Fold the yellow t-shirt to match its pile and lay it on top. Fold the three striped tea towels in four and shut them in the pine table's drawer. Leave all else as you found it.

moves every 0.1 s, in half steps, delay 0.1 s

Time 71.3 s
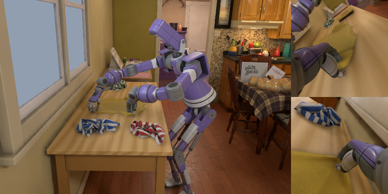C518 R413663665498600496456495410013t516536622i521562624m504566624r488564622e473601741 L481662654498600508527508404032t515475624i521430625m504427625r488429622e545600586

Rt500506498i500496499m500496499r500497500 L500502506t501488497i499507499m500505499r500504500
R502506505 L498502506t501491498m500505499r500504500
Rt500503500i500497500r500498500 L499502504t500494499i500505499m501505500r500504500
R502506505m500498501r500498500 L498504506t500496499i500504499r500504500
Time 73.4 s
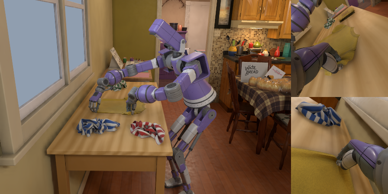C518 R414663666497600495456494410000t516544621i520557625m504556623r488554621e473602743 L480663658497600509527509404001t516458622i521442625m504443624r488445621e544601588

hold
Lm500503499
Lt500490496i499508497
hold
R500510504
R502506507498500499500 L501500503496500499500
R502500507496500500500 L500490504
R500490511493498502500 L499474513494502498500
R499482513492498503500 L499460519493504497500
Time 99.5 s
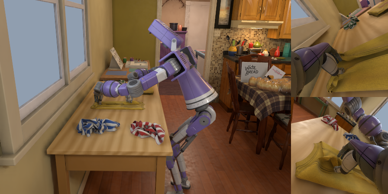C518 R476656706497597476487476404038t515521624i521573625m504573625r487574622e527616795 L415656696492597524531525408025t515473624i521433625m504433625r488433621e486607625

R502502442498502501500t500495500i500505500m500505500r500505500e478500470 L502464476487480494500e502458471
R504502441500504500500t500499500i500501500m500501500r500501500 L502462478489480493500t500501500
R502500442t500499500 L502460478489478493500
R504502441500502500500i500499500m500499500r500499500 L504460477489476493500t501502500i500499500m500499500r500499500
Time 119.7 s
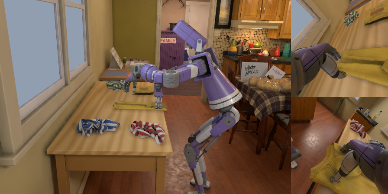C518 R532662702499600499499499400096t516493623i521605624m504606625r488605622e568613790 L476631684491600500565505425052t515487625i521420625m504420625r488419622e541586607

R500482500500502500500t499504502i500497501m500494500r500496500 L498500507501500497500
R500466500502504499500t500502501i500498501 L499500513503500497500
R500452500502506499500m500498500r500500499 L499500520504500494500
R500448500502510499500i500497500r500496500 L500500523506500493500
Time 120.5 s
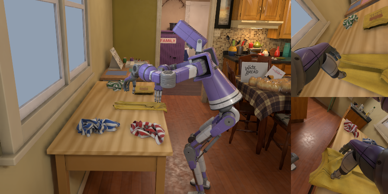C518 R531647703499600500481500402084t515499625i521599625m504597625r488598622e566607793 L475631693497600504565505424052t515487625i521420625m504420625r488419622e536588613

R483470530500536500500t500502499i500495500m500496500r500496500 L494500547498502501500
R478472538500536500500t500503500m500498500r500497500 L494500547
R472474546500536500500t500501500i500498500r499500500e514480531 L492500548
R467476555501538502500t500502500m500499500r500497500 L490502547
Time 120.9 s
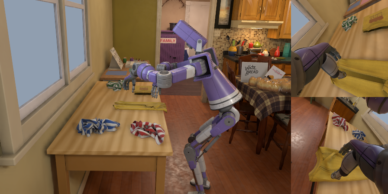C518 R528642709499600500460499409078t515501624i521594625m504594625r488594622e568605797 L474631701497600503564505423052t515487625i521420625m504420625r488419622e532590618

R462478563501538502500t500508500i500496500m500498500r500495500 L488502547500502500500
R456480572501536502500t500504500i500496500m500497500r500497500 L488502547
R451482580500536500500t500503500m500498500r500496500 L488502547498502501500
R448484585498536501500r500499500 L487502545e477496543
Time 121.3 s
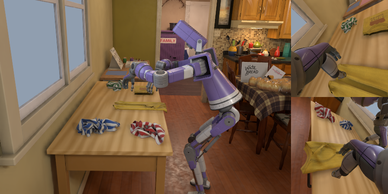C518 R519638723498600500437499422070t515506624i521590625m504592625r487590622e572602804 L472631711497600503563504423052t515487625i521420625m504420625r488419622e527591626

R446488586499534503500t500502500i500496500m500495500r500496500 L484502542
R446490586501532502500 L485502540500502500500
R446490586500530500500t500503500i500496500m500495500r500496500 L486504537
R445492588500528500500t500503500m499500500e516482520 L485502535
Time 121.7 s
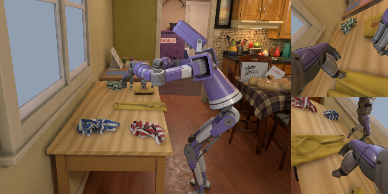C518 R507635743498600500418498442063t515508624i521586625m504587625r487586622e578599811 L468632721497600502563503422052t515487625i521420625m504420625r488419622e522591637

R447494588501526502500t500508500i500495500m500499500r500497500 L485502535
R444494591501526502500t500502500i500498500m500497500 L485502533500502500500
R446496586501524502500t500504500i500497500m500497500r500498500 L484504532
R446496586501524502500t499499500i500499500m500499500 L485504529
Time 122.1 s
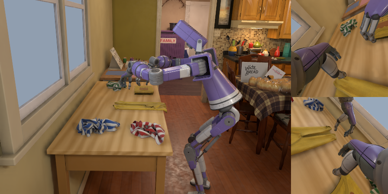C518 R496634761497600500409498458056t515513624i521582625m504584625r487583622e580596813 L465632728497600502562503421052t515487625i521420625m504420625r488419622e520592644

R445498588501524502500t500501500r500498500 L486502531
R446498590500522500500t500506500i500496500m500498500 L485502529499502503500
R445498587501522502500t500501500i500499500m500497500r500498500 L485502529
R453498575501518502500t500503500i500498500m500498500 L487504524
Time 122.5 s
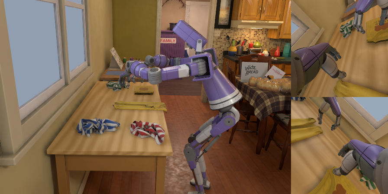C518 R486633778497600500404498471051t515515624i521580625m504584625r488582622e579596813 L462633733497600501561503421052t515487625i521420625m504420625r488419622e519592650

R463500556503514501500t500497500i500501500m500497500 L490502519500500500500
R480500533503508501500m500498500 L493500509
hold
R499500503
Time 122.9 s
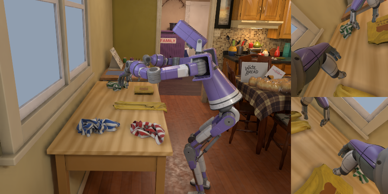C518 R480633788497600501402497479051t515514624i521580625m504581625r488581622e576594811 L460633736497600501561503421052t515487625i521420625m504420625r488419622e518592655

R500500500500500500500
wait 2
B499500506
B498500519
B495499537
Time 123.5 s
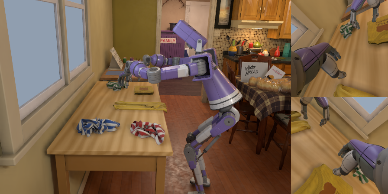C518 R479633786497600501402497478052t515513624i521580625m504580625r488581622e574594810 L460633735496600501562503421052t515487625i521420625m504420625r488419622e519592652

B493498553
B491498563
B490498570
B490498571
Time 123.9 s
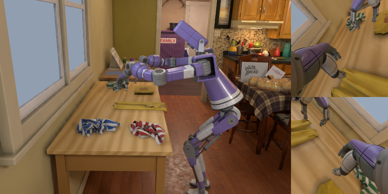C518 R472633766497600501406497466052t515513624i521580625m504580625r488581622e564594802 L460633712496600501571503430052t515487625i521420625m504420625r488419622e528592639

B491498567
B493498555
B495498540
B497499525
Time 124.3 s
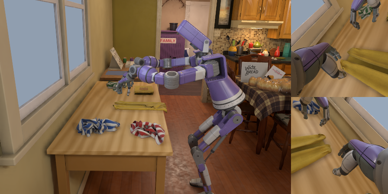C518 R467633735497600500414497449052t515513624i521580625m504580625r488581622e551594788 L465633680496600500583503445052t515487625i521420625m504420625r488419622e546592621

hold
hold
hold
hold
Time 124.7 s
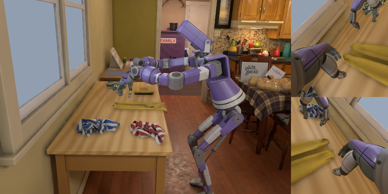C518 R466633728496600500416497446052t515513624i521580625m504580625r488581622e548594785 L467633673496600500585503448052t515487625i521420625m504420625r488419622e550592618

hold
hold
R490508490t500501500i500499500 L490508508t500499500i500501500r500501500
R480518478500502500500t500502500i500498500m500498500r500498500 L480518516500498500500t500498500i500502500m500502500r500502500
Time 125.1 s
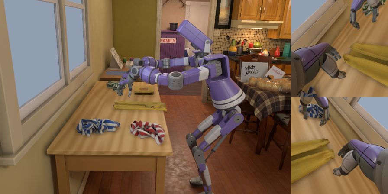C518 R466633728496600500416497446052t515513624i521580625m504580625r488581622e547594784 L466633674496600500585503448052t515487625i521420625m504420625r488419622e550592619

R469532466t500505500i500497500m500499500 L468532528t500496500i500503500
R461542459500504502500t500502500i500498500m500498500r500498500 L462542531500496502500t500498500m500502500r500502500
R459550455t500503500i500498500r500498500 L459552535t500497500i500502500r500502500
R463556457500504504500t500508499i500495500m500497500r500498500 L461556533500496502500t501491498i500505499m500503499r500503500
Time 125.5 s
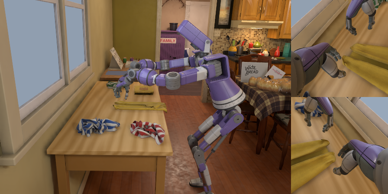C518 R458641720496600500415497447046t515517624i521578625m504578625r488579622e543597772 L459642680496600500587503450047t515484625i521423626m504422625r488421622e546595629

R465562463t500501500i500499500m500499500 L464560531t500498500i500502500m500501500
R468564470t500506499i500496500m500497500 L468562528500498502500t500501500i500500501m500501500
R476554478t500496500i500501500m500499500 L476556522i500498500
R484542486i500501500 L486544514i500499500
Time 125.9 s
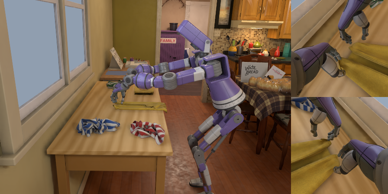C518 R452654714495600500415496448038t515522624i521574625m504576625r488577622e542600758 L453654685496600500587504451043t515482624i521424626m504423625r488423622e543599644

R492522494 L492522506
R498508496
hold
hold
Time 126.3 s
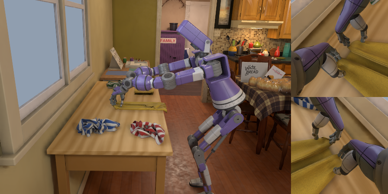C518 R451657713495600500415496448043t515517624i521576625m504576625r488577622e541600754 L452657686495600500587504451044t515482624i521424626m504423625r488423622e543599648

L500500500
R500502502 L500502500
R498512502 L500512500
R498522502500502500500 L500522502
R498528500 L500528502500500502500
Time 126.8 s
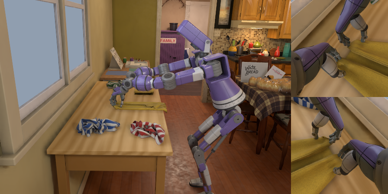C518 R451659713495600500414496449044t515517624i521576625m504576625r488577622e542601753 L452659686495600500587504451044t515482624i521424626m504423625r488423622e543600649

R498526500 L498528500
R500520498 L498520500
R500512500 L500512502
L500512500
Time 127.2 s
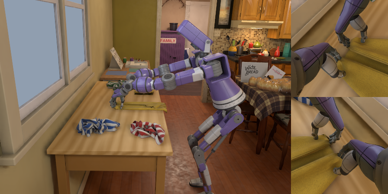C518 R451662713495600500414495449044t515517624i521576625m504576625r488577622e542602750 L451662687494600500587505451045t514483624i521424626m504423625r488423622e543601651

Rt500502501i500498500m500498500r500497500 L500510498t501497500i500503500m500503500r500503500
R500508502t500504500m500499500r500493500 Lt501495500m500501500r500506500
R502508502t501511499i500494499m500497499 L502510496t502488498i500506499m500503499
R502510504t502518497i500491499m500495499r500495500 Lt502481497i500509498m500504499r500504500
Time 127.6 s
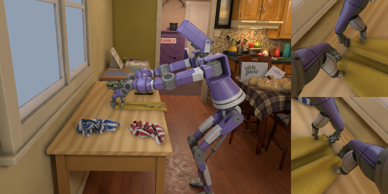C518 R451662713495600500414496449039t515520624i521573625m504574625r488572622e542602751 L452662686494600500587505451040t514481624i521427625m504425625r488428622e543602651

R502508502t502517497i500491499m500495499 L502508496t502482496i500509498m500505499r500502500
R502506502t501513497i500493499m500495499r500497500 L502506498t501487498i500507499m500505500r500503500
R502506502t501509498i500493499m500495499r500495500 L504506498t501492498i500506499m500505499r500504500
R504506504m500495500 L504506498i500506499r500504500
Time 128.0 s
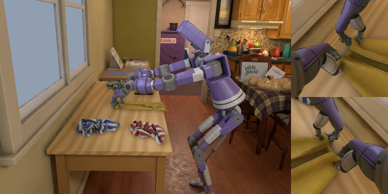C518 R452663713495600500414496449016t516536621i521565624m504568624r488568622e542603752 L452662686494600500587505451016t516463621i521435624m504431624r488432622e544602649

Rt500505499i500494499m500496500r500496500 L504506496t500495499i500506499m500504500r500504500
R504506504t500505499i500495499m500496500r500497500 L504508496m500503500r500503500
Rt500505499i500494499m500496500r500496500 L504508496t500496499i499506499m500503500r500503500
R504508504 L504508494t500495499i499506499m500503500r500503500
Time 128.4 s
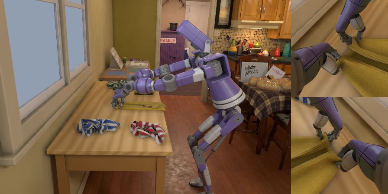C518 R452663714494600500414495449009t517539621i521563624m504564624r488563622e543604754 L453662686494600500587506451010t516461621i521437624m504435624r488436622e544603647

R504508504t500505499i500493499m500497500r500497500 L504510494i499507499m500503500r500503500
R504510504t500506498m500496499r500497500 L504510494t500495499m500503500
R504510504i499492498 L504510494t500494498i500507498m500503499r500503500
R506510506500500498500t500506498m500496499 L506510492i500508498m500504499
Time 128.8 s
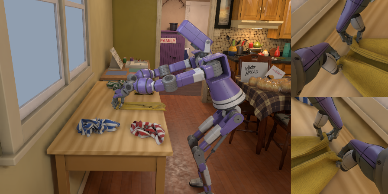C518 R452662714494600500414495449008t517540621i521562625m504562624r488560622e543604755 L453662686493600501587506451008t516460621i520438624m504436624r488438622e544603646

Rr500498500
Rt500507498i500492498
Ri500491498 Lt500494498i500508498r500501500
Rm500496499
Rr500499499
Rt500508498i500491497r500498499 Lt500493498i500508498m500503499r500501500
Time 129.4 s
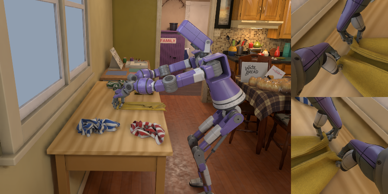C518 R453662714494600499414494449006t517540622i521562625m504561625r487558622e543604756 L453662686493600501587506451006t516459621i521438625m504438624r488441622e545604645

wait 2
Ri499490497m500495498 Li499509498r500501499
Rt499508497 Lm500504500
R504508504 L504506496r500501500
R508496506r500498500 L508496494t500492497i500509497r500501500
R512480506502500500500 L512480494i500510497m501504498r500502500
R518460506t500509497 L516458496498498500500t500491497
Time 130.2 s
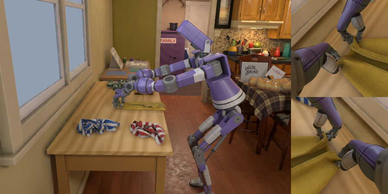C518 R454661714494600500414495449006t517540622i520561625m504560625r487556622e543605760 L455661685494600500587505451005t516460622i521440625m504440625r488442622e545603642

R524444504502500502500 L522444498
R528440504i500490497 L528440498498500502500m500503499
R532444504 L532446498r500501500
R534446505500500502500 L536446499
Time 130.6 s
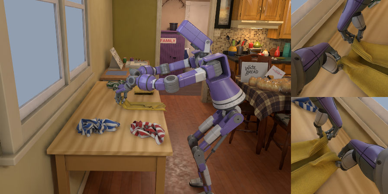C518 R460650715493600500414494449005t517540622i521561625m504560624r487556622e545603770 L460649685493600499587506452005t516460622i521440625m504440624r488444622e546600632

R538448507m501496499 L540448499500500502500
R544452505500502504500 L544452499500498504500t500490497
R548456505500502504500e513486548 L546456497e515482456
R552460505500502504500t499510496m500496498r500499500 L550458497500498504500m500504499e515482456
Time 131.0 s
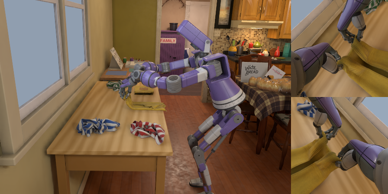C518 R468640715490600500414492449005t518540622i521561625m504559625r487556622e547601779 L469639685490600499588508452004t516459622i521440625m504440624r488444622e549598623

R554460505500502504500 L552462497500498504500i499510497r500501500
R554466505502502504500 L554466499500498504500
R556468505502502504500 L556468499500498504500t500490496r500502500
R558474505500502504500 L560474499498498504500i500511496m500505498
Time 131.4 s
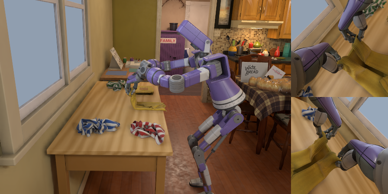C518 R478633715487599501414489450005t518540622i521561625m504559625r487555622e550599785 L478633685487599499588511453004t516459622i521440625m504441625r488445622e552596617

R562478505500502504500 L562478497498498504500
R564486505500504504500 L564486497500498504500
R566494503500504506500 L564494499500496504500t500489496i499511497
R566504503 L564504499500496504500e520504474
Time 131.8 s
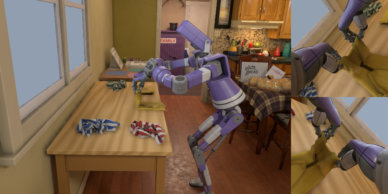C518 R492629716483598500413485452005t518540622i521561625m504559625r487555622e555600793 L492629685483599499588514455004t517459623i522440625m504441625r488446622e557597609

R564510503500502504500 L564508499500496504500e520504474
R562516503500504504500e522508522 L562514497500498504500i499511496r500501500
R564520503500504504500 L564520499500498504500t500488496
R562522505500504504500 L560524499500496504500
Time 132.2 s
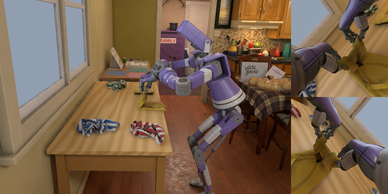C518 R503631716480598500413482454005t518540622i521561625m504559625r487555622e558602797 L503631685480598499588517456004t517460623i521440626m504441625r488446622e560598605

R562528505500504504500 L562528501500496504500
R560530503500504504500 L560528499500496504500
R558532503 L558532499i499512496
R554534503 L552536499m500505498
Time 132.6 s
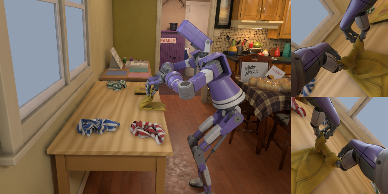C518 R515637716477597500413479456005t518540622i521561625m504559625r487555622e563607800 L516636686477597499589521459004t517459623i521440626m504441625r488447622e565602602

R550540503 L548540499
R546544503e520520508 L546544499t500488495r500501500
R544548503500502500500 L544550499e520524494
R540550503m500496499 L540552499e520524496
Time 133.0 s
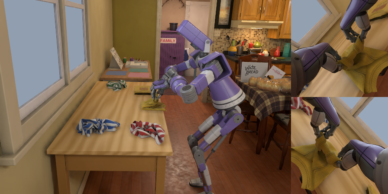C518 R525645716477597500413479456004t517540622i521560625m504559624r487555622e568611802 L526644686477597499589521459003t517459623i521440626m503442625r488447622e569608601

R534550503 L534548499e520524496
R526542502 L526542498e518522498
R516528502 L516528498
R508514502 L508516498
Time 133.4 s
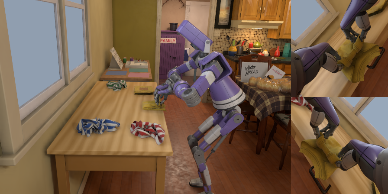C518 R532654717476597500412479457004t517540622i521560625m504559625r487555622e572616803 L532653686477597499589520459003t517460623i521440626m503442625r488447622e573613600

R502506502i499490497 L502506498
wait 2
Rt500510497i500490497r500499500
R496500502 L496502498
R490502500500500498500m500496498 L490504498
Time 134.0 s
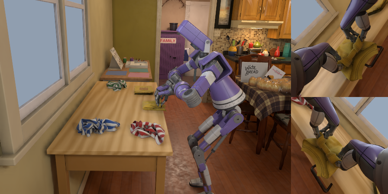C518 R532655717477597500412479457004t517540622i521560625m504559625r487555622e573617803 L533655686477597499589520459003t517460623i521440626m503442625r488447622e574614600

R482506498500500494500t500511496m500495498r500499500 L482506498500500496500
R474508498500500490500i499489496 L474508498502500492500
R472506498500500490500 L472508496502500488500t500488496i499511496m501505499
R480502498500500490500t499510496 L480506498500500488500t500494498i499508497m501503499r500498500
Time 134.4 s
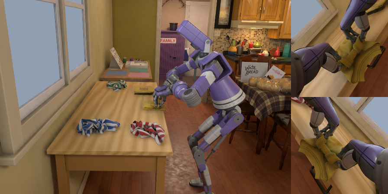C518 R528656716482598500411484457004t517540623i521560625m504558625r487554622e571616802 L529656686482598500590516459003t517460623i521441626m504442625r488447622e573612600

R490500498500500490500t499509497i500490497 L488502498500500490500t499503500i499501499m500499500r500493500
R494498500500500490500t499504499i500494498m501498499r500502500 L494498500500500492500t498507501i500498500m500497500r500492500
R494498500500500492500t498494501i500501500m500503500r500508500 L494498498500498492500t498508501i500497500m500496500r500492500
R494498500500500492500t498490501i500505500m500506500r500509500 L496498500500500492500t498510501i500494500m500494500r500493500
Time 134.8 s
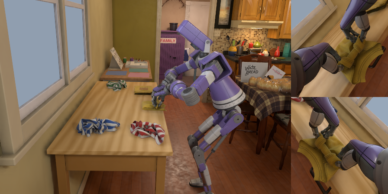C518 R527656716488599500411489457005t517539623i521559625m504558625r487555622e570615801 L527656685488599500591511459010t516465624i521440625m504440625r488441622e571611601

R496500500500500492500t498491501i500504500r500508500 L496500502500500492500t499506501i500496500
R496500500500500492500t498488501i500508500m500507500r500508500 L494498502500500492500t500506500i500495500m500495500r500494500
R494498498500500490500t499495500i500504500m500503500r500504500 L494498502500500490500t501502500r500497500
R492496498500500488500t500493500i500507500m500506500r500507500 L492498502500500488500t501505500i500494500m500494501r500494500
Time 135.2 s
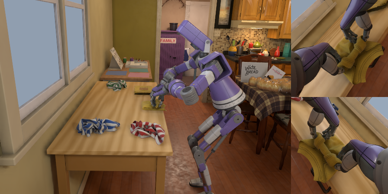C518 R526656716495600500410496457025t515526624i521566625m504566625r487566622e568614800 L527656686495600500591505460025t515473625i521434625m504434625r488433622e570610602

R488498500500502488500t500498500i500503500m500503500r500503500 L490498500500498488500t500502500i500497500m500497500r500497500
R486498500500502486500t500494500i500507500m500507500r500507500 L486498500500498486500t500507500i500494500m500493500r500493500
R486496498500502486500t500497500i500503500m500504500r500504500 L484496500500496486500t500503500i500498500m500498500r500498500
R486496498500502486500t500493500i500507500m500507500r500508500 L484496502500496484500t500507500i500493500m500493500r500493500e482484510
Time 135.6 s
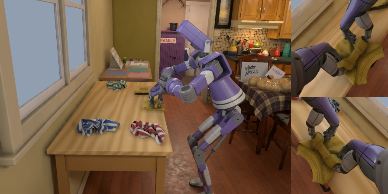C518 R524656715505600500410504458036t515521624i521572625m504572625r487573622e565612798 L524656686505600500592496461036t515478625i521428625m504428625r487427622e567608603

R486500500500504484500t500497500i500503500m500503500r500503500 L486498502500496484500t500502500i500497500m500498500r500498500
R490504500500504484500t500493500i500507500m500506500r500506500 L490504502500496486500t500507500i500493500m500493500r500493500
R494510500502504486500t500497500i500503500m500503500r500502500 L496510500500496488500t500502500i500498500m500498500r500498500
R498514500502504492500t501496500i500504500m500504500r500504500 L498514500500498492500t500505500i500495500m500495500r500496500
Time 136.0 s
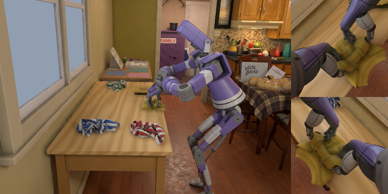C518 R522656715516599501409515460048t514515624i521578625m504578625r487579622e562611796 L523656686515599500592486464046t515484625i521423625m504422625r487421622e564606605

R500514500500502496500 L500514500500498494500i500497500
hold
Rt500499500 Lm500498500
Li500499500
